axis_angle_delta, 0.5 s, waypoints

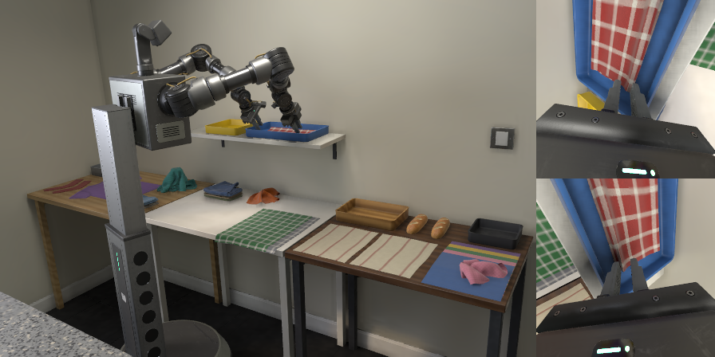R 688 -177 1214, 59 19 -79, 75 24 62, 18. L 618 36 1215, 58 19 -79, -75 -24 -61, 18. Base. Camera -758 -1875 1645, 57 77 -29, 79 -61 -6

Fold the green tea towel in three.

right position: -4.4 -1.3 5.8; rotation: -0.28 0.96 0.00 5.9; gripper: 3.2
left position: -4.4 -1.3 5.8; rotation: -0.31 0.95 0.03 5.7; gripper: 3.2
base: 0.0 0.0 0.0
